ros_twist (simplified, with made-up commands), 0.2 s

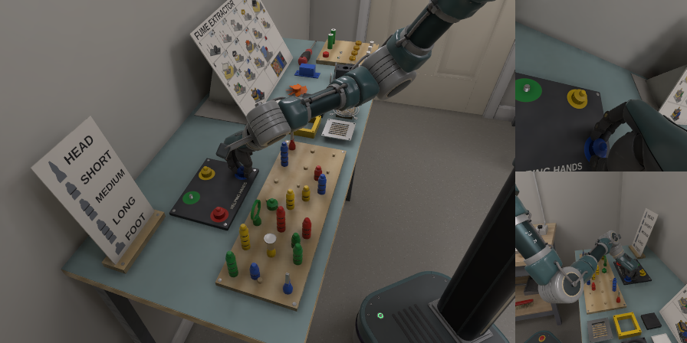R 473 -364 845, 0 0 -100, 29 -96 0, 20, tips 11 27 124, 25 58 124, 7 66 125, -10 43 56, -22 42 51. Base. Camera 638 294 1487, -22 -69 -69, -93 36 -7

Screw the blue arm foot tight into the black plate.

twist: {linear: {x: -0.003, y: 0.026, z: 0.094}, angular: {x: -0.02, y: 0.00, z: 0.45}}
gripper: {position: 0.022}
thumb: {thumb_x: 0.001, thumb_y: -0.012, thumb_z: -0.001}
index: {index_x: 0.000, index_y: 0.013, index_z: -0.001}
middle: {middle_x: -0.001, middle_y: 0.005, middle_z: 0.001}
ring: {ring_x: 0.000, ring_y: 0.000, ring_z: 0.000}
little: {little_x: 0.000, little_y: 0.000, little_z: 0.000}
cmd_vel: {linear: {x: -0.001, y: -0.001}, angular: {z: -0.01}}
